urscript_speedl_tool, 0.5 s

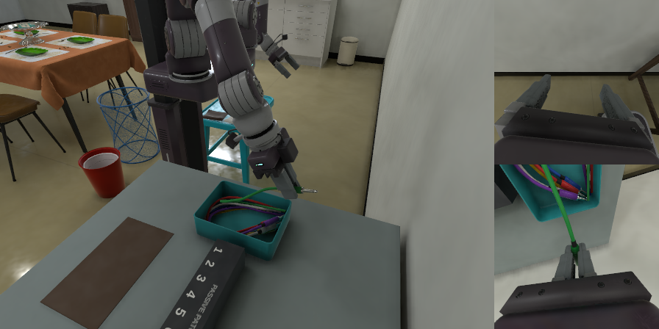R 91 390 444, 46 89 -9, 41 -12 90, 12. L 220 458 1400, 71 61 -35, -51 11 -85, 94. Base. Camera 559, 0 59 81, 100 0 0

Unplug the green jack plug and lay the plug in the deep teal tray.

speedl(in_tool([0.059, 0.017, 0.022, -0.31, 0.05, -0.68]), a=5) # right
rq_move(254) # right
speedl(in_tool([0.000, 0.000, 0.000, 0.00, 0.00, 0.00]), a=5) # left
rq_move(0) # left
set_base([0.000, 0.000, 0.000])
